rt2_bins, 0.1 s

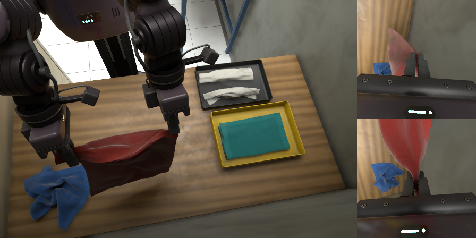R 549 -135 497, 47 -4 -88, 88 -1 47, 7. L 555 85 514, 46 -3 -89, 89 -1 46, 4. Base. Camera 701 29 1012, -30 14 -94, 32 95 3

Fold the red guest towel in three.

0 128 128 128 128 128 128 254 128 128 128 128 128 128 255 128 128 128
